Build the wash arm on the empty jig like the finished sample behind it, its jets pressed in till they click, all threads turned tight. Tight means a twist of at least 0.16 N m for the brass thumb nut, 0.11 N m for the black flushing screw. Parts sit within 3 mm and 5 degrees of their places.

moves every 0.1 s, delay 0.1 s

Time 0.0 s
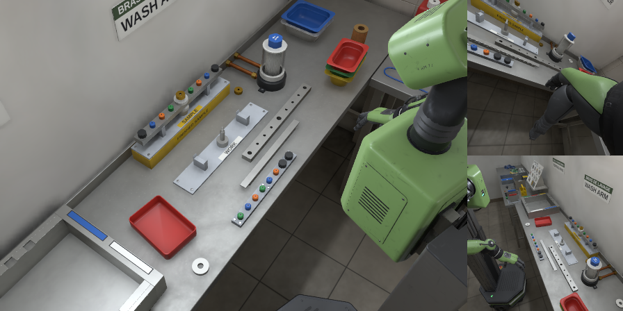C551 R611757477500600500441500581096t515488623i521606624m504606625r487607622e682662449

hold
Rm500498500
Ri498500500m500481499r500489501
Ri496500500m500456485r500458494
Ri495500500m502445462r502436467
Rm502458456r503449447
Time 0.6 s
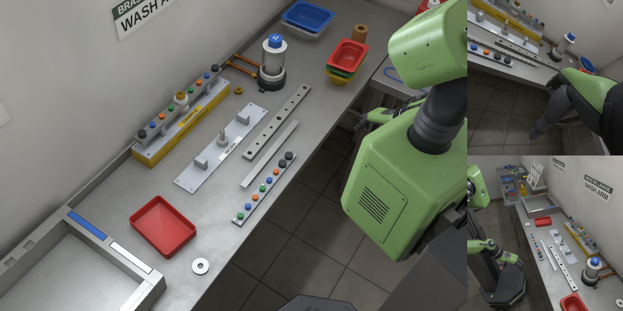C551 R611757477500600500441500581086t515488623i518605624m504573618r487578620e682662449

Ri498500500m502482468r502477457
Rr501496478
Rm500499494r500499493
Rm500500496r500500495
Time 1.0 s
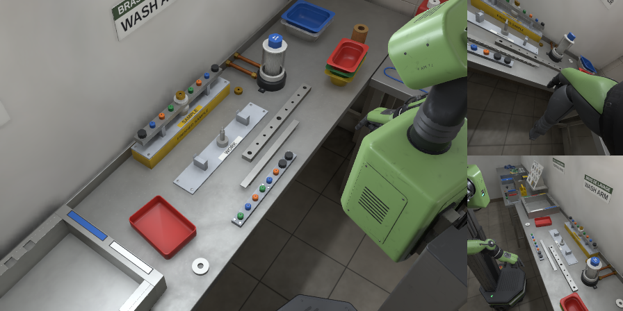C551 R611757477500600500441500581072t515488623i516605624m506544578r490540571e682662449

hold
R501499502501502500500m500500498
R502498505503505500500
R504497508504508500500
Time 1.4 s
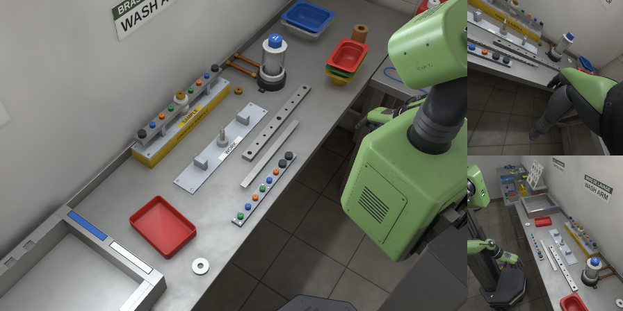C551 R611757477500600501443499582072t515488623i516605624m506544574r490540567e683662449

R506497510505511500500
R507497511506514500500
R507497510506516500500
R507497508505518501500
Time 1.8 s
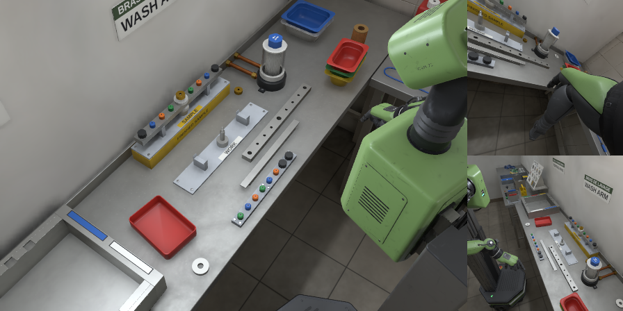C551 R614755482501600509459493591072t515488623i516605624m506544574r490540566e686670442

R506498506503519501500
R504500502502520501500
R501501498500520501500
R498502495498518501500
